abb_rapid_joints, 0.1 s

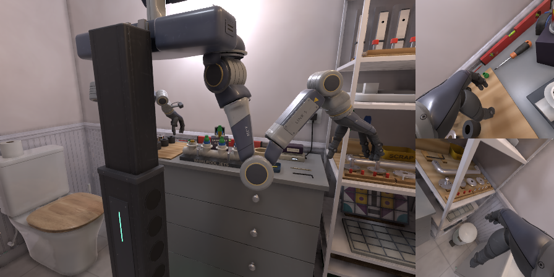R joints 103 29 -30 118 22 -105 1, 209 -565 189, 0 1 -100, 50 -87 -1, 96, tips 15 -12 123, 21 106 124, 4 106 125, -13 107 122, -28 104 102. L joints 72 79 -102 111 46 -57 53, 478 274 127, 0 0 -100, -100 -3 0, 52, tips 15 -13 124, 24 -80 125, 7 -80 125, -10 -40 66, -21 -38 59. Torso joints 681. Base. Camera -524 -485 388, 85 47 -24, 48 -88 -1
T_ROB_R: MoveAbsJ [103.3,28.7,-30.0,118.4,21.8,-104.8,1.2], vmax, fine, tool0;
T_ROB_R: g_MoveTo 96.0;
T_ROB_R: Set_thumb [15.0,-12.0,123.1];
T_ROB_R: Set_index [21.1,105.6,124.2];
T_ROB_R: Set_middle [4.0,106.3,125.3];
T_ROB_R: Set_ring [-12.5,106.7,121.6];
T_ROB_R: Set_little [-28.1,104.4,102.2];
T_ROB_L: MoveAbsJ [72.4,78.5,-102.3,111.2,46.0,-57.5,52.9], vmax, fine, tool0;
T_ROB_L: g_MoveTo 51.8;
T_ROB_L: Set_thumb [14.8,-13.2,124.3];
T_ROB_L: Set_index [23.5,-79.8,125.4];
T_ROB_L: Set_middle [6.5,-80.2,125.2];
T_ROB_L: Set_ring [-9.8,-39.9,65.5];
T_ROB_L: Set_little [-21.5,-38.5,58.8];
Set_torso [681.5];
Set_base [0.0,0.0,0.0];

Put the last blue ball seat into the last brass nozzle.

T_ROB_L: MoveAbsJ [75.0,79.6,-101.9,104.8,49.7,-53.2,48.1], vmax, fine, tool0;
T_ROB_L: g_MoveTo 51.4;
T_ROB_L: Set_thumb [14.7,-13.2,124.3];
T_ROB_L: Set_index [23.5,-79.6,125.4];
T_ROB_L: Set_middle [6.6,-80.0,125.1];
T_ROB_L: Set_ring [-9.8,-40.0,65.7];
T_ROB_L: Set_little [-21.4,-38.7,59.9];
Set_base [-0.2,0.2,0.0];
